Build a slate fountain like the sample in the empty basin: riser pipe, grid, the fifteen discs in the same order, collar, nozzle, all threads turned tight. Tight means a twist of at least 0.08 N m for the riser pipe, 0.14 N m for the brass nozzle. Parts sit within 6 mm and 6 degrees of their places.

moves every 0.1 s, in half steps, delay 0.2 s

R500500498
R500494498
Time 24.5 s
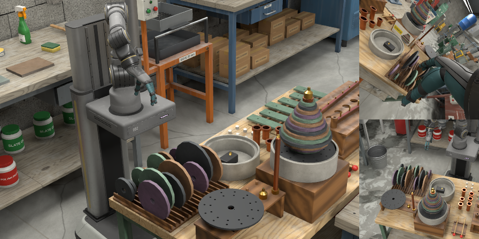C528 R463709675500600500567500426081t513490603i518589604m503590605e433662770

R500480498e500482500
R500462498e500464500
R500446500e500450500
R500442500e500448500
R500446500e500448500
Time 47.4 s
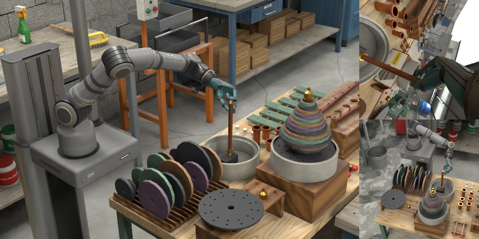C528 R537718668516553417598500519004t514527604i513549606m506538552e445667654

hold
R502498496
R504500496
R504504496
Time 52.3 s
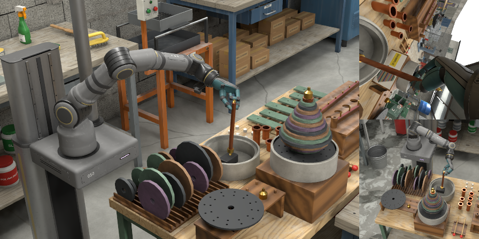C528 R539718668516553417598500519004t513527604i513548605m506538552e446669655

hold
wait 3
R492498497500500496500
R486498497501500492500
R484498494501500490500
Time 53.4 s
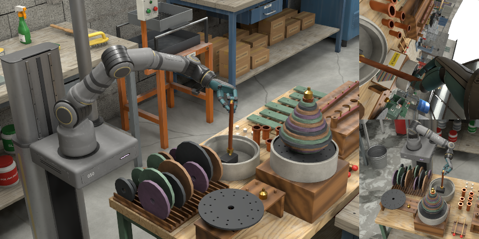C528 R537718668519553417598495519004t513527604i514548605m506538552e444667654

hold
hold
R500498498
R502498498
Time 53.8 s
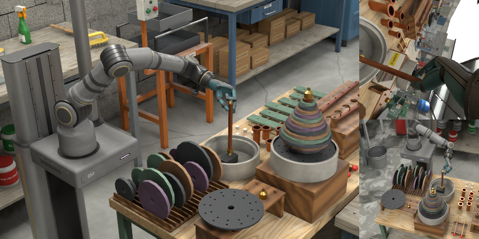C528 R536718668520553417598494519004t513527604i514548605m506538552e444666654

hold
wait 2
R500500498
R500504498
R500508498
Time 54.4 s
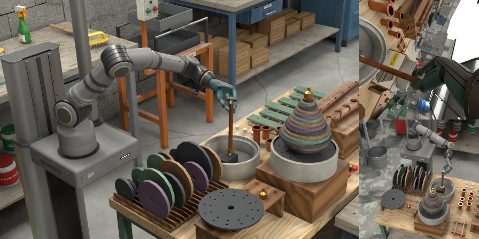C528 R537718668519553417598494519004t513527604i514548605m506538552e444667654

R498510498
R498510498
hold
R500498498t503520493i503484493
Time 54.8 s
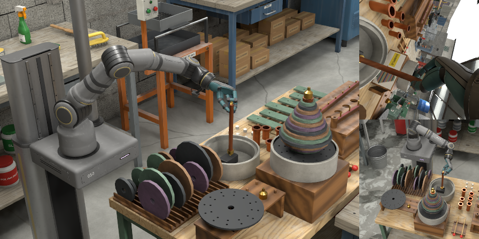C528 R537720668519553417598494519004t513526604i514548605m506538552e445667654

hold
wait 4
R500498498500500498500t502516495i502487495
R500498498502500498500t501506498i501495498
R500496498510500501500t500499500i500501500
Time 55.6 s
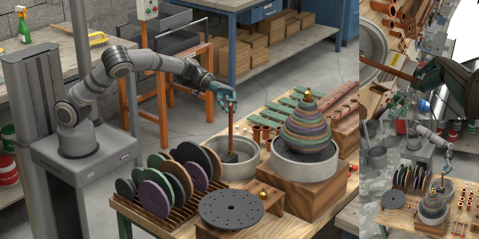C528 R537720668519553417598494519004t513526604i514547605m506538552e445667654

R500494496520500504500t500499500i500501500
R501492494531500507500t500499500i500502500
R499490492543500511500t500499500i500502500
R499488492553502512500t500496500i500506500m500500501
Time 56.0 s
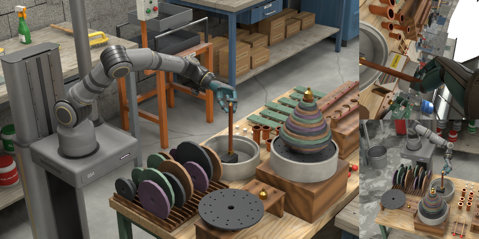C528 R537720668519559421598493519008t513523604i513549605m506538552e444667653

R499488490559502514500t500496500i499507500m500499504
R499488490563500515500t500498500i499506500e483508446
R499490488563500515500t500501500m500499506e486518440
R499490488563500515500i500502500m500500504e490526439
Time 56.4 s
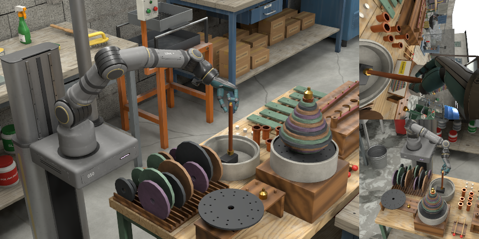C528 R537719668513581443599496516014t513520604i513555605m506537555e440665648

R499490488561500514500e494532441
R499492488555500512500m500500502
R499494490549500509500m500500502
R499494494535500508500
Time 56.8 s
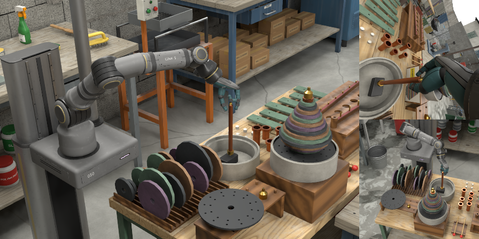C528 R537718667505597477599499515013t513521604i513558605m506537559e438669637

R499496494525500507500m500500502
hold
hold
hold
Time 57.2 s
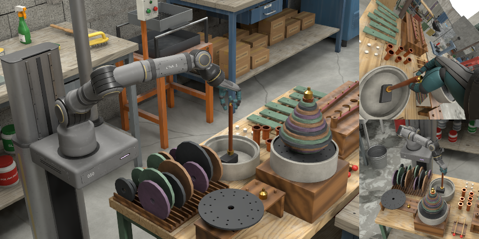C528 R536717667500600498599500515013t513521604i513558605m506536561e438674631

hold
hold
R500500500
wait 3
Rt500503500i500498500
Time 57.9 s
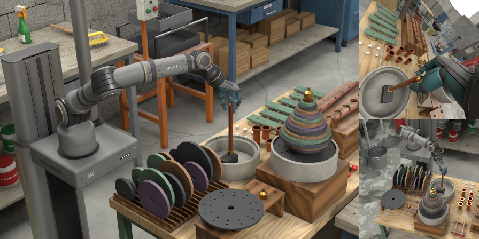C528 R536718667500600499599500515013t513521604i513558605m506536562e438675630

Rt500505500i500496500
hold
Rt500504500i500496500
Rt499504500i500496500
Rt499502500i500496500
Rt499499500i500496500
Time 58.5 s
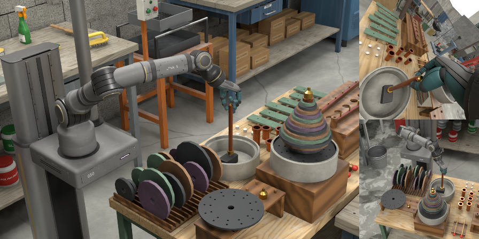C528 R536718667500600499599500515007t513526605i513554605m506536562e438675630

Rt500502500i500499500
Rt501509498i501494498
Rt501515495i502489496m500500498
Rt502518493i503485494m500500497
hold
Ri502485494m500500497
Rm500500497
hold
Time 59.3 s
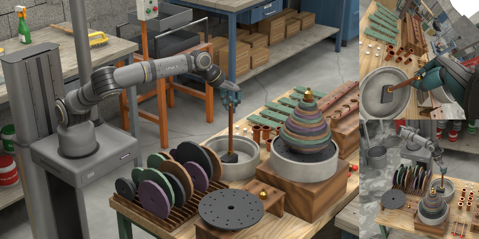C528 R536718667500600499599500515002t513528604i514550605m506536559e438675630

hold
Rm500500497
hold
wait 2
Rm500501499
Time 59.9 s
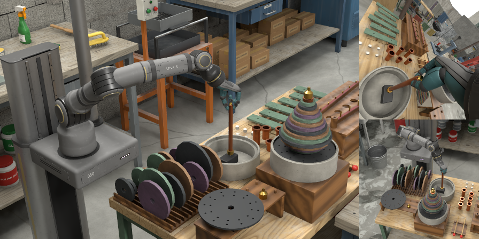C528 R536718667500600499599500515003t513528604i513550605m506537555e438675630

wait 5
Rt501509497i502492497m500500501
Rt500496500i500504500m500500502
Rt499496500i501505500
Rt495497500i504503500m500500502
Rt491501500i508499500m500500502
Rt490504500i510496500m500500502
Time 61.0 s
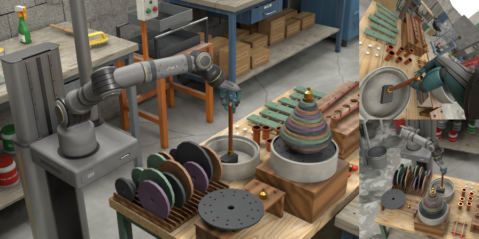C528 R536718667500600499599500515007t513525604i514553605m506538555e438675630

Rt493506500i507495500
Rt501509500i501492499m500500501
Rt509514498i495486496m500500501
Rt513516496i493484494
